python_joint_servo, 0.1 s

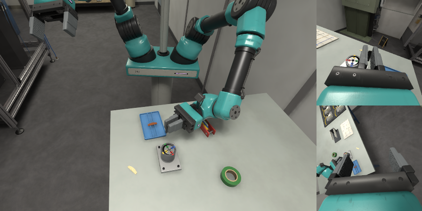R joints -4 5 118 -72 13 -111, 622 -310 1229, 79 5 -61, -7 -98 -18, 94. L joints 1 51 89 107 56 27, 734 34 974, 57 -82 1, -82 -57 -1, 11. Camera 1094 2 1431, -70 -2 -71, -4 100 2
right.servo_j([-0.073, 0.089, 2.056, -1.258, 0.231, -1.942])
right.gripper.move(0.094)
left.servo_j([0.022, 0.895, 1.552, 1.871, 0.970, 0.474])
left.gripper.move(0.011)

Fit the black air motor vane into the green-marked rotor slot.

left.servo_j([0.027, 0.935, 1.451, 1.825, 0.956, 0.535])
left.gripper.move(0.009)
